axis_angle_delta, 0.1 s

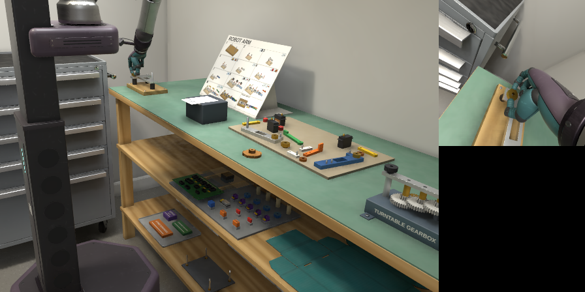R 425 498 909, 0 -1 -100, 7 100 -1, 13, tips 16 27 107, 17 64 109, 6 45 63, -10 42 56, -22 42 51. Base. Camera -313 -1316 1301, 53 77 -36, 83 -55 4

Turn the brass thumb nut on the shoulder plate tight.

position: 0.0 0.0 -0.1; rotation: -0.01 0.01 -1.00 7.7; gripper: 0.0; thumb: 0.5 2.5 -1.4; index: 0.6 -2.5 -1.8; middle: 0.0 0.0 0.0; ring: 0.0 0.0 0.0; little: 0.1 0.0 0.0
base: 0.0 0.0 0.0
